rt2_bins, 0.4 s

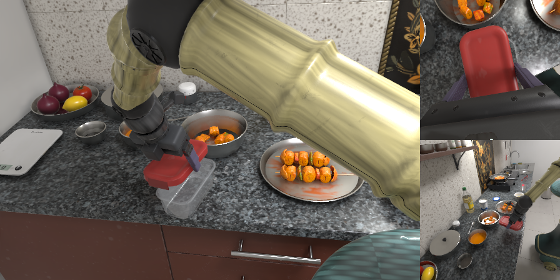R 463 462 95, 36 -13 -92, -26 -97 4, 97. Camera -146 234 583, 81 19 -56, 18 -98 -8

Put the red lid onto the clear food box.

0 117 113 123 124 135 126 37
